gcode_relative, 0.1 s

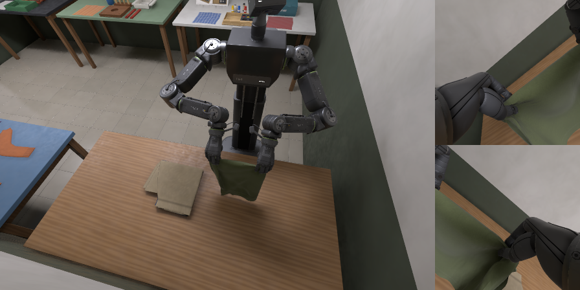R 592 -79 312, 21 6 -98, 98 -4 21, 2, tips 14 29 105, 14 44 106, 4 43 105, -10 38 102, -23 40 92. L 599 93 311, 21 -9 -97, -98 4 -21, 2, tips 14 -24 105, 19 -40 105, 2 -39 105, -11 -39 102, -23 -40 92. Base. Camera 999 33 1045, -55 -15 -82, -20 98 -4

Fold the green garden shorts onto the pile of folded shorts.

T1 G91 G1 X0.2 Y-1.3 Z-0.2 A0.0 B0.0 C0.0 S0.1
T2 G91 G1 X0.2 Y-1.3 Z0.0 A0.0 B0.0 C0.0 S0.2
M100 (base) 0.2 -18.1 0.0
